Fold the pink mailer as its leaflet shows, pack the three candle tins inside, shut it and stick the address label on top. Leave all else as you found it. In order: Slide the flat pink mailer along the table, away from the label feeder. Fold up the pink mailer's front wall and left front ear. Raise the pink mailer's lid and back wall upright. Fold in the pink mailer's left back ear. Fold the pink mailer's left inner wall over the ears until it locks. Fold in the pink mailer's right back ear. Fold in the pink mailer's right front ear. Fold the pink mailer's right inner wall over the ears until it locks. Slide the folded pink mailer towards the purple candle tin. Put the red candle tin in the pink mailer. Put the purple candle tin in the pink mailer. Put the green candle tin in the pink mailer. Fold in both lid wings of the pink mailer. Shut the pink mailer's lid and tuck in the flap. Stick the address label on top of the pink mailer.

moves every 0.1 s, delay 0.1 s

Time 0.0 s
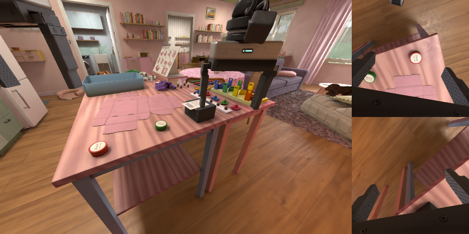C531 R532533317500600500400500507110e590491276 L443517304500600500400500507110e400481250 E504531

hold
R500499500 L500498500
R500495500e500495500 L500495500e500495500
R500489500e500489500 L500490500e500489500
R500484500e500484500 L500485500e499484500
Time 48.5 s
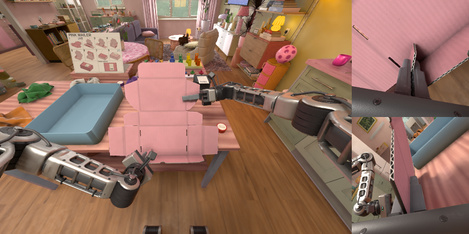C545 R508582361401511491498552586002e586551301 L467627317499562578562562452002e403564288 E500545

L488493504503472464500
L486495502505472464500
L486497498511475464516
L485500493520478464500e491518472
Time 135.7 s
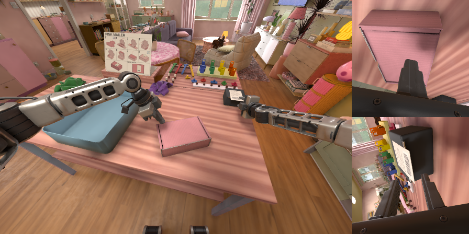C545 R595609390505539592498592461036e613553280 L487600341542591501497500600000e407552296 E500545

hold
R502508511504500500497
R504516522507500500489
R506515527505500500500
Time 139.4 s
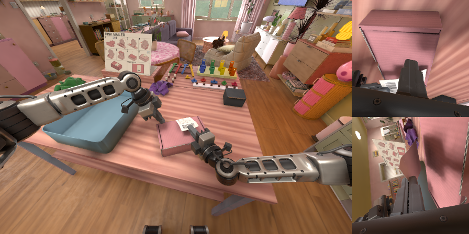C545 R516600335459516590507599486000e606569278 L487600341542591501497500600000e407552296 E500545

R499510499501499501500 L516505505500496500500
R499519498e495508498 L532509511500492500500
R501519497501500501500e495507499 L538511513500492500500
R501515497 L536511513500492500500
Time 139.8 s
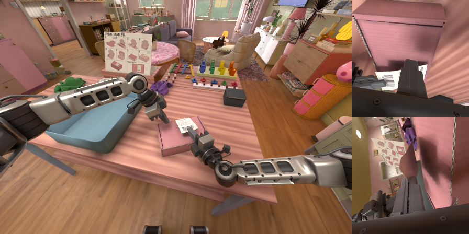C545 R516605334458514590506599487000e605571278 L494602344542591504491500600000e413553299 E500545

R500515496 L535511512500491500500
R501513497 L534512511501492500500
R501508498 L526521509501494500500
R500502499500500500512 L516528505500496500500
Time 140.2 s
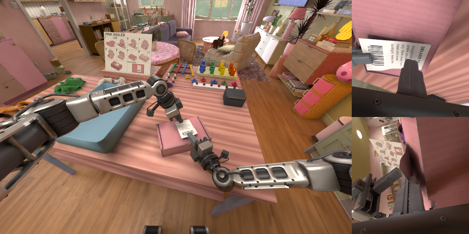C545 R516611333459514590505599488000e604574277 L509607349541591509479500598000e427555304 E500545

R500498500 L507519502
R501498498 L502506501
R502498491
R505498482 L501505501
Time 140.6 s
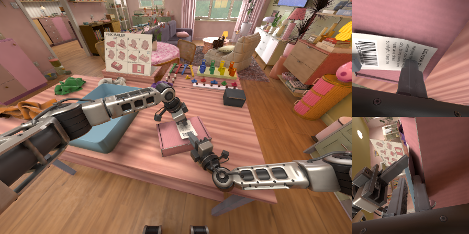C545 R516611333459513590505599488012e604574277 L514613351541591510475500597000e432559304 E500545

R506498480 L501496500
R507496481500500500515 L502488496e496491502
R514489485 L505490481
R522482490500500500516 L507502468
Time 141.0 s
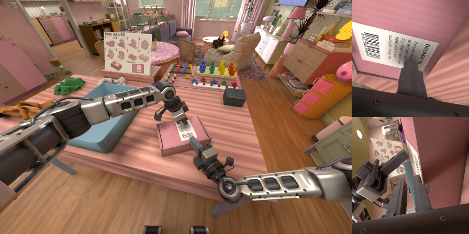C545 R518609324459514590505599488025e607573272 L514611350541591510475500597000e432557304 E500545

R525477494500500500500e523476487 L506512477
R525477495500500500514e523474486 L502515492
R525478495e522474482 L500510499
R525478494500500500515 L500506500
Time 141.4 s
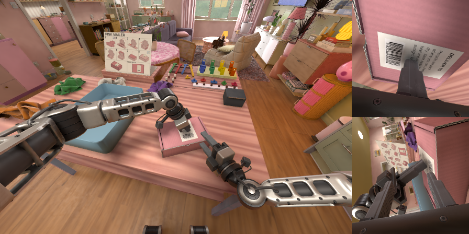C545 R529600320459514590506599487055e618564266 L516613341541590511475500597000e429559303 E500545

R525478495 L500497499
R524479496 L500488496
R514487497 L504490485
R504495498 L506501476
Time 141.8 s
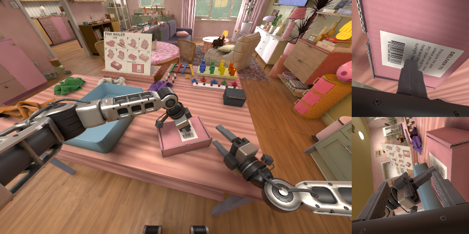C545 R540590318459514590506599487070e626552255 L516611340541591510475500597000e429558303 E500545

R500500500 L504512482
L501515494
L500511500
hold
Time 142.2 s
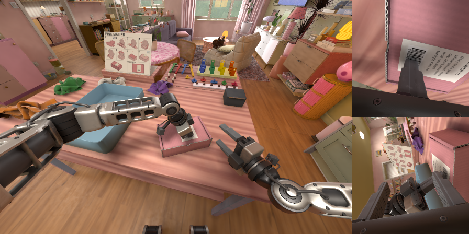C545 R541589318459514590506599487070e627550254 L518614333541591511475500597000e428560302 E500545

hold
L500507500
hold
R501500501
R501500502
hold
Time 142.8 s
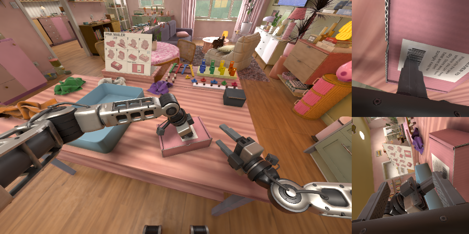C545 R541589318459514590506599487070e627550254 L518614333541590511475500597000e428560303 E500545

hold
hold
L496487500e495489502
L488468500500502501527
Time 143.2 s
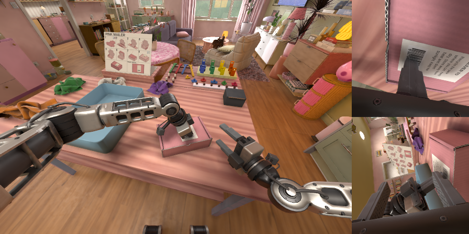C545 R541589318459514590506599487070e627550254 L518613333541591510475500597000e428560302 E500545

L475462500500506500500
L462470497500509500530
L456475497500510500500
L455477497500511500522
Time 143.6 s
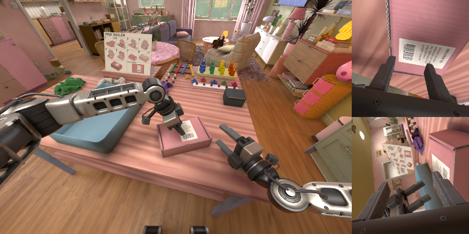C545 R541590318459514590506599487070e627550254 L505599332542591507485499599048e418553301 E500545

L456477497499511500500
L459479498499510500500
L475487499500506500500
L492496500
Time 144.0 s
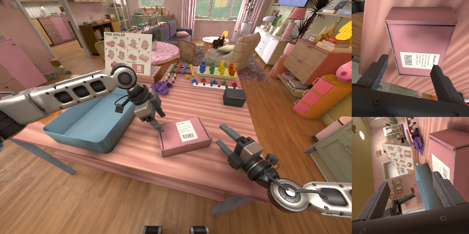C545 R541590318459514590506599487070e627550254 L487590331542591500500500600070e403548294 E500545

L500500500
hold
hold
hold
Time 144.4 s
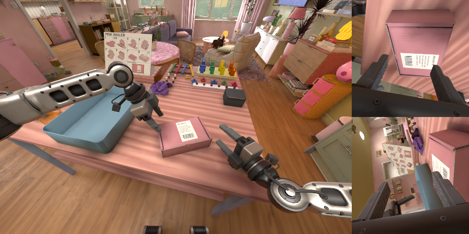C545 R541590318459514590506599487070e627550254 L486589331542591500500500600070e402547293 E500545

hold
hold
hold
hold
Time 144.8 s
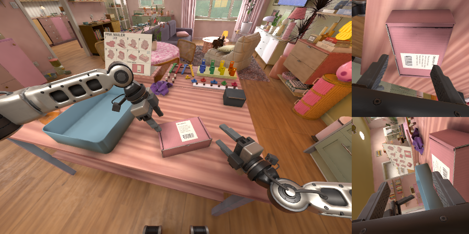C545 R541590318459514590506599487070e627551254 L486589331542591500500500600070e402547293 E500545

hold
hold
hold
hold
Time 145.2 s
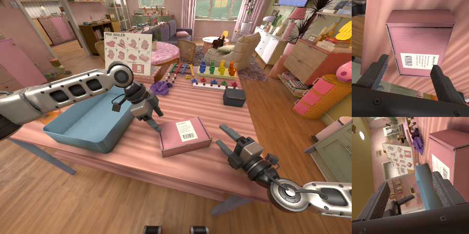C545 R541590318459514590506599487070e627551254 L486589331542591500500500600070e402547294 E500545

done
